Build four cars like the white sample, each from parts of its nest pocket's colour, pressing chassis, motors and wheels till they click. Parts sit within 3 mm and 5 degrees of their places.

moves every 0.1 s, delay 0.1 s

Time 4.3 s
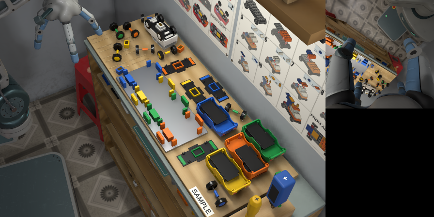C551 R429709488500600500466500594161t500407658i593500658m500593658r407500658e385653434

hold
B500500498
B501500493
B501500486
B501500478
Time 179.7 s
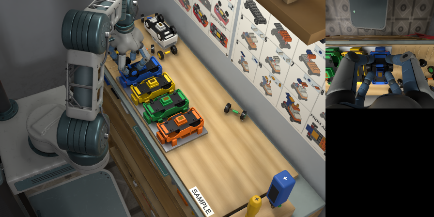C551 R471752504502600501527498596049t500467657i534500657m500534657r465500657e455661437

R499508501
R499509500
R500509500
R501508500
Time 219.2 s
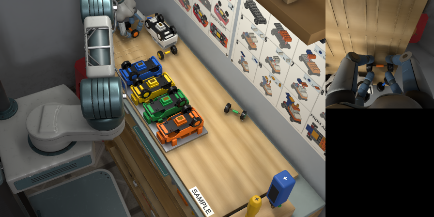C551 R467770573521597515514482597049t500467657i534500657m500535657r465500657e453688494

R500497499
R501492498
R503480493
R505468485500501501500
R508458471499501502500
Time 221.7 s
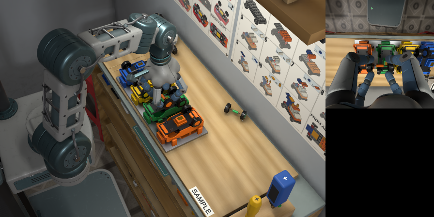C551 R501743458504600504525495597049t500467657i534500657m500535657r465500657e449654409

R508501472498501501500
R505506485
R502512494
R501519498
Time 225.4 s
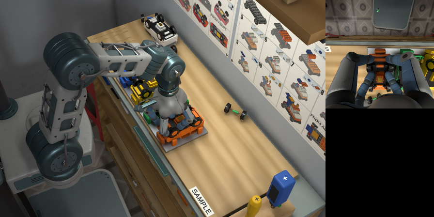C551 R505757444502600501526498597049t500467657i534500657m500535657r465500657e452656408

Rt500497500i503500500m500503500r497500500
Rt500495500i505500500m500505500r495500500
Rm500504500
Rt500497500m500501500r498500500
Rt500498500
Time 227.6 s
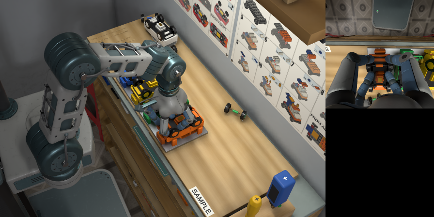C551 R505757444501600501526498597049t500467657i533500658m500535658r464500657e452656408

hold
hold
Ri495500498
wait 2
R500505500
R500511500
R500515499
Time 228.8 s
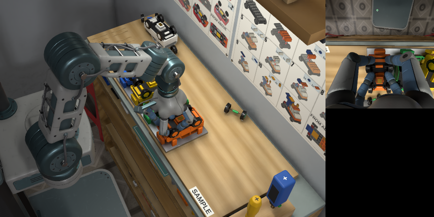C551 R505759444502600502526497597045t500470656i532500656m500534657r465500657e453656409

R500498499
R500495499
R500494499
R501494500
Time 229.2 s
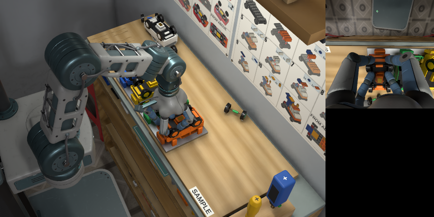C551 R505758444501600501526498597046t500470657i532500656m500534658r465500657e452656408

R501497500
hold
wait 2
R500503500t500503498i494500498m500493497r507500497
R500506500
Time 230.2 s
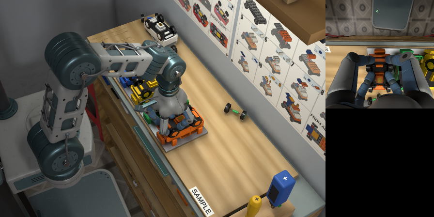C551 R505758444501600502526498597047t500468656i533500656m500535657r465500657e452656408

R502483501i506500501
R505477502500499499500t500498500i503500500r498500500
R513480504502496498500i501500500
R522487508504494497500
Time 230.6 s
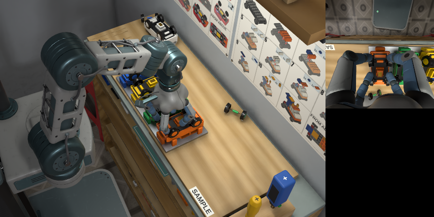C551 R506751444502600502525498597060t500460657i540500657m500539657r461500657e450655407

R534495513505491495500
R544499516507489493500e522509507
R550501518508487492500e526512507
R552501517508487491500e529513507
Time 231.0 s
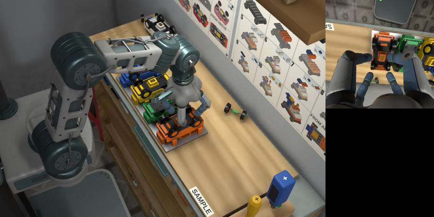C551 R519748450508599510512489599061t500460657i540500657m500540657r461500657e456657409

R553501519508486490500
R553501519508486489500
R549500518507488490500
R544500516506490491500
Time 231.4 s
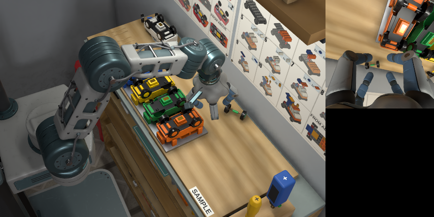C551 R542748458517596523490479597061t500460657i540500657m500540657r461500657e470662412

R534502513504492492500
R522505508503494494500
R511512504502497496500
R504520502
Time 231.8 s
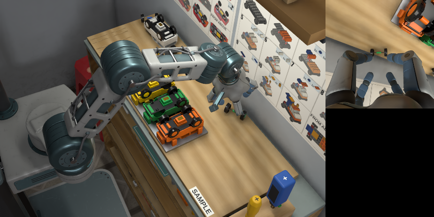C551 R557749463524592531476474594061t500460657i540500657m500540657r461500657e479667414

R501525501
R500524500e504511501
R500516499
R500508499
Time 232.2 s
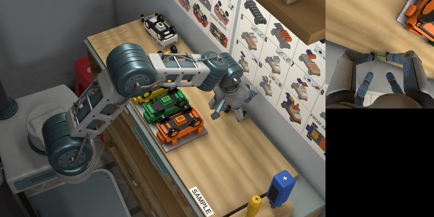C551 R558758464525591532475474593061t500460657i540500657m500540657r461500657e482671415

hold
hold
hold
R500503501
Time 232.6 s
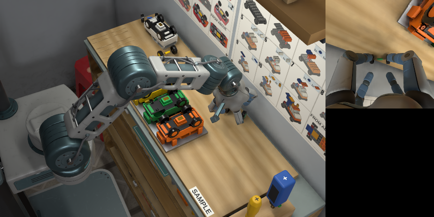C551 R558760464525591532475474593061t500460657i540500657m500540657r461500657e482672415

R501508502500499500500
R502513504
R503516505
R504517506
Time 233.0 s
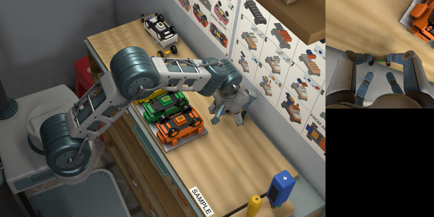C551 R559764465525591532474474593061t500460657i540500657m500540657r461500657e484673416

R504516506
R503512504
R502507502
R501502501
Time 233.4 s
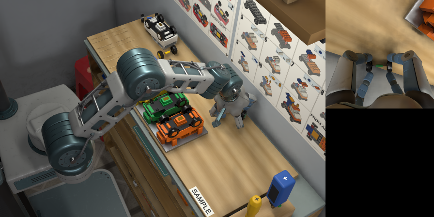C551 R560770467524591532474474593061t500460657i540500657m500540657r461500657e487676418

hold
Rt500504500i495500500m500501500r505500500
hold
R500501500t500504500
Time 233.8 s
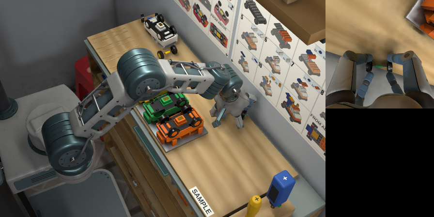C551 R560770467525591532474474593059t500462657i538500657m500540657r462500657e488677418

Rt500504500i495500500r505500500
Rt500504500i495500500r500500501
Rt500499500r499500500
Ri495500500
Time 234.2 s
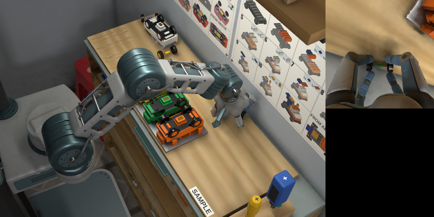C551 R560770467525591532474474593056t500466657i532500657m500541657r465500658e488677418

Ri495500500
Ri495500500
Ri495500500
Ri494500500
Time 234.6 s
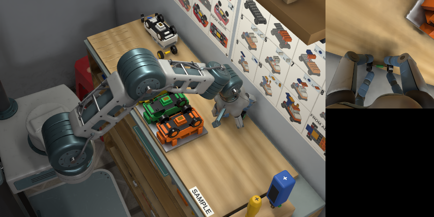C551 R560770467525591532474474593058t500464657i528500658m500541657r464500657e488677418

Ri494500500
Ri494500500
Ri494500500
Ri494500500
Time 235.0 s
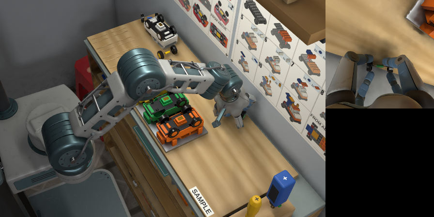C551 R560770467525591532474474593058t500464657i521500658m500541657r464500657e488677418

Ri494500499
Ri494500499
Ri494500500
hold
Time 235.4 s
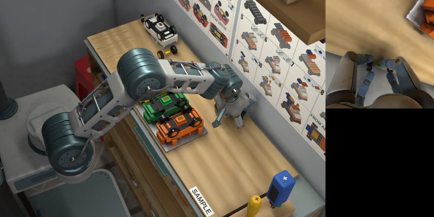C551 R560770467525591532474474593059t500464657i514500657m500541657r464500657e488677418

Ri495500500
Ri495500500
Ri494500500
Rt500502499i496500497m500496499r505500498
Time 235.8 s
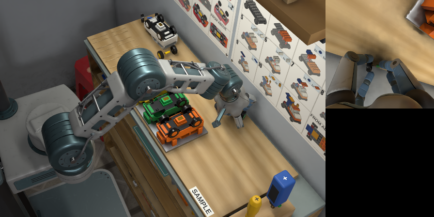C551 R560771467525591532474474593058t500464657i510500658m500541657r464500657e488677418

R500500500t500504499i495500496m500493499r507500498
Ri495500496
Rr506500499
hold
hold
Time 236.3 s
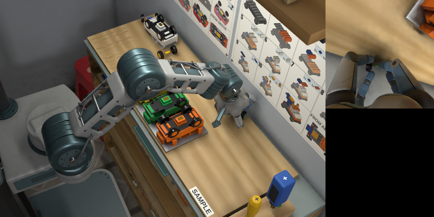C551 R560770467525591532474474593053t500466657i508500656m500539657r467500657e488677418

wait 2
Rt500501500i498500499m500498500r502500500
Rt500499500i501500500m500500499r500500499
Rt500498500i502500500m500502500r498500500
Rt500496500i505500500m500504500r496500500
Rt500492500i515500500m500508500r492500500
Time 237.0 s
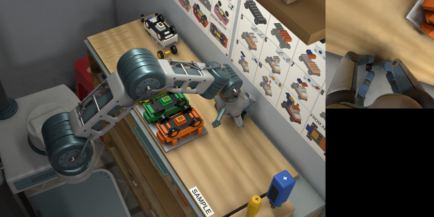C551 R560770467525591532474474593055t500465657i508500656m500540657r466500657e487677418

Ri529500500m500508500r491500500
Rt500498501i527500501m500503501r495500501
Rt500502501i518500501m500497501r501500501
R500498500m500493500
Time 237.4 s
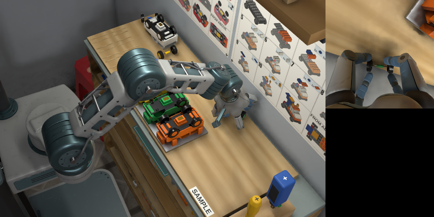C551 R560771467525591532474474593070t500458657i532500657m500547657r458500657e488677418

R500494500
R500487500
R500478500m500498500
R497476497
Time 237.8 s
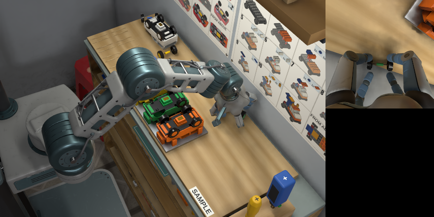C551 R560768467525591532474474593061t500461658i539500658m500541657r460500658e487675418

R493481492
R492490490
R495496492
R498499497
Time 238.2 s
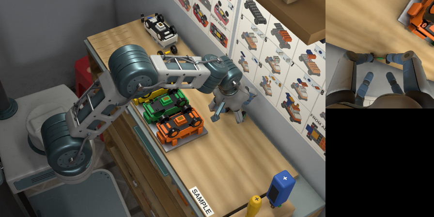C551 R558760464525591532474474593060t500461658i539500658m500540658r460500658e483671415

hold
hold
R500501500
hold
hold
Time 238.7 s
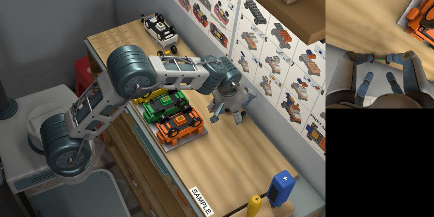C551 R557760463525591532474474593060t500461658i539500658m500540658r460500658e482671415

hold
R499500501500502500500
R499501502500505500500
R500503503500506500500
R501506503500505500500
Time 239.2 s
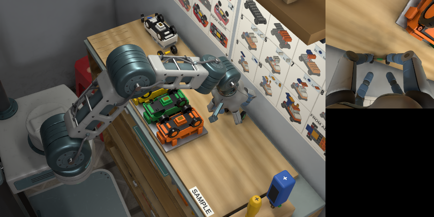C551 R557760464526591532477474594060t500461658i539500658m500540658r460500658e482671415

R503512505500504500500
R504517506500503500500
R505518506
R505516505
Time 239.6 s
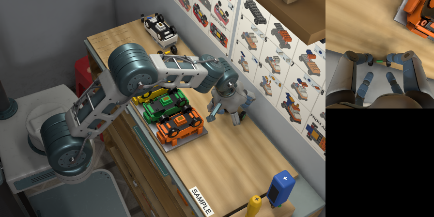C551 R558765466527591530483474595060t500461658i539500658m500540658r460500658e483672418

R504511504
R502507503
R501503501
hold
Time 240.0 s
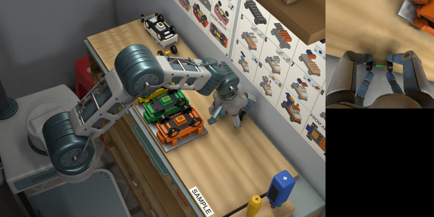C551 R560770467528591530483474595060t500461658i539500658m500540658r460500658e486675420

hold
Rt500506500i495500500m500495500r506500500
hold
Rt500506500i495500500m500495500r506500500
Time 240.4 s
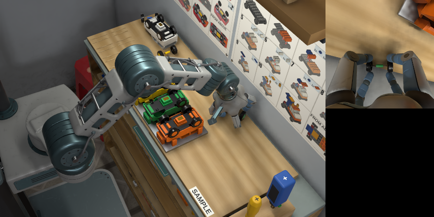C551 R560770467528591530483474595055t500464658i537500658m500538658r463500658e486675420

Rt500501500i499500500m500499500r502500500
Rt500504498i495500498m500494498r506500497
Rt500505498i493500498m500493498r508500497
hold
hold
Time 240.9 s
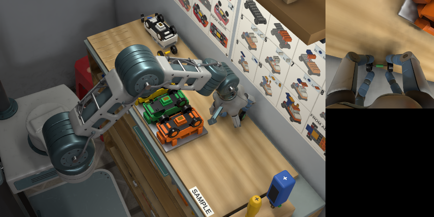C551 R560770467528591530483474595050t500467657i535500657m500535657r465500657e486675420

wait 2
R500497500
R498492500
R493480500499501501500e487493496
R486469500498503502500
R473460499497505504500
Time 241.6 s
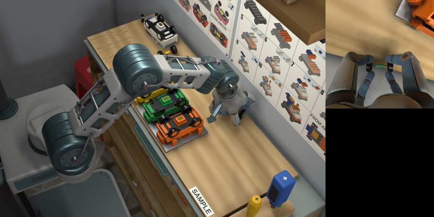C551 R559767467527592529484474595050t500467657i535500657m500535657r465500657e484674419

R460457500496506506500
R450458499495508508500
R444464499494510509500
R442476498493510509500
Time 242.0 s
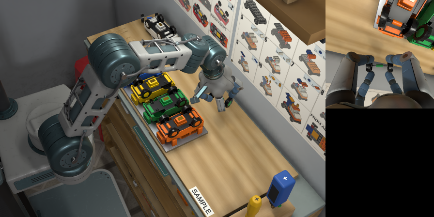C551 R543749467523595522494478597050t500467657i535500657m500535657r465500657e471663417

R441487499493510509500
R441495499493510509500
R442499499492510508500
R445500499492510507500
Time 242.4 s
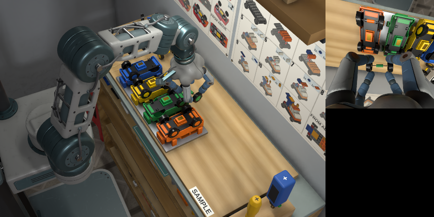C551 R519742466514598511511488599050t500467657i535500657m500535657r465500657e457656414

R449500499493509507500
R460501498495507506500e488499498
R473502499496505504500e492501500
R485507500497503503500
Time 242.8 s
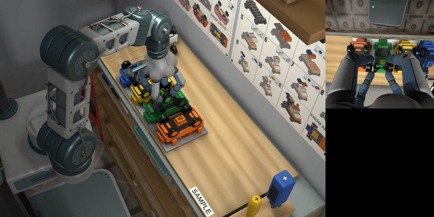C551 R498742465507600500525498597050t500467657i535500657m500535657r465500657e450654412

R494514500
R498520500
R499522500
R500517500
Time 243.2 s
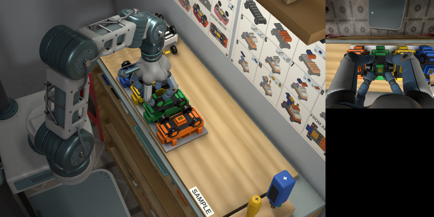C551 R494747465504600497527502596050t500467657i535500657m500535657r465500657e450655414

R501509500
R500503499
hold
hold
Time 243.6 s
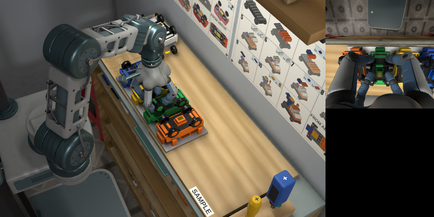C551 R494752464504600497527502596050t500467657i535500657m500535657r465500657e451656415

hold
R500503500
R499506500500501500500
R499508500
R500508500
